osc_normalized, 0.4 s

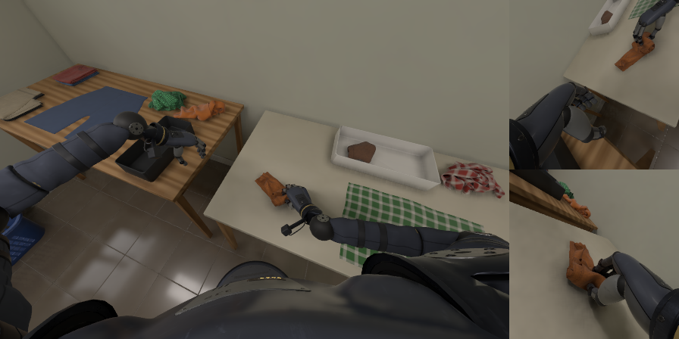R 403 -184 823, 36 6 -93, 92 15 37, 12, tips 16 39 121, 21 65 124, 4 67 124, -13 66 122, -28 68 109. L 543 160 976, 0 0 -100, -45 89 0, 50, tips 15 -14 125, 21 -79 125, 4 -79 125, -13 -80 122, -27 -82 109. Base. Head -8 55. Camera 121 -10 1468, 57 -8 -82, -14 -99 0

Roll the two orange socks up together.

[0.018, 0.008, -0.002, 0.029, -0.157, 0.000, 0.81, 0.005, 0.058, -0.013, 0.000, -0.023, -0.001, 0.000, -0.014, -0.005, 0.000, -0.023, 0.000, 0.000, -0.024, 0.000, 0.000, 0.000, 0.000, 0.000, 0.000, 0.000, -0.04, 0.000, 0.000, 0.000, 0.000, 0.000, 0.000, 0.000, 0.000, 0.000, 0.000, 0.000, 0.000, 0.000, 0.000, 0.000, 0.000, 0.000, 0.000, 0.000, 0.000]
